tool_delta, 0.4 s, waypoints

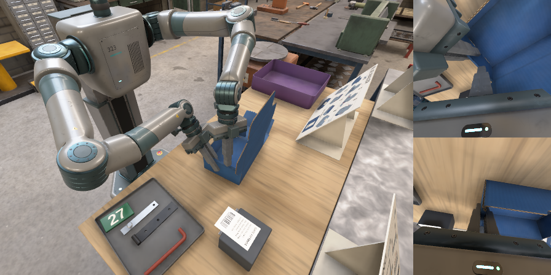R 38 648 497, 51 80 -31, 53 0 85, 9. L 74 598 481, 4 96 -27, 88 9 47, 0. Base. Camera 694, 0 70 71, 100 1 0

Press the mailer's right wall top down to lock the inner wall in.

R507500511500501499498 L507502527501501501501 B500500500
